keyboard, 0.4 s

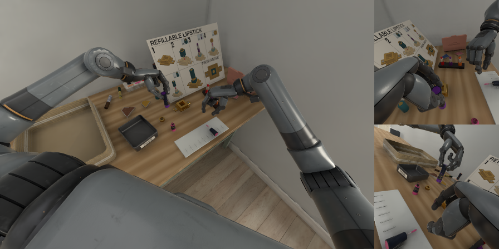R 97 405 368, -29 94 -16, -91 -22 35, 14, tips 17 25 123, 25 67 125, 6 44 75, -13 40 67. L -97 340 404, 42 89 -16, -53 10 -85, 14, tips 17 -31 123, 25 -61 124, 6 -62 125, -14 -43 57. Base. Head 22 54. Camera 490, 0 81 59, 100 0 0

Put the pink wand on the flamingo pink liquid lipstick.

R> d11 f11 s30 i20 q15 l1 x1 L> a63 f4 w81 i5 q20 l4 x14
